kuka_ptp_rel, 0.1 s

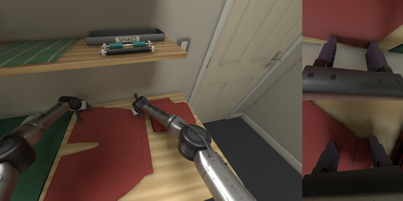R joints 77 -7 -88 40 70 -59 20, 701 97 24, 36 21 -91, 50 -87 0, 61. L joints 80 40 -96 40 89 -48 13, 737 500 24, 46 8 -88, -18 98 0, 58. Torso joints 334. Base. Head 0 45. Camera 241 0 606, 71 0 -71, 0 -100 0

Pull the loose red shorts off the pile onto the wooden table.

R: GRIP(57.5)
L: GRIP(59.5)
